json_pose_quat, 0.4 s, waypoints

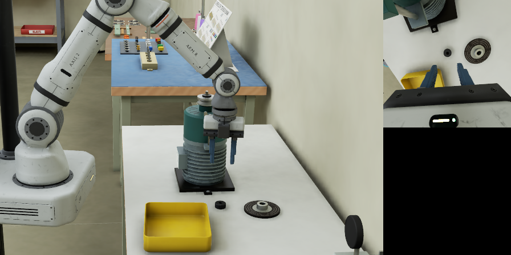R 554 69 870, 0 0 -100, 100 1 0, 45. Base. Camera 558 -1609 1531, -5 95 -32, 100 6 3
{"arm": {"position": [0.554, 0.069, 0.870], "rotation": [0.002, -0.703, -0.711, 0.000], "gripper": 0.045}, "base": [0.000, 0.000, 0.000]}

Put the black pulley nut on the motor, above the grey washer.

{"arm": {"position": [0.556, 0.067, 0.737], "rotation": [0.000, -0.630, -0.777, -0.002]}}
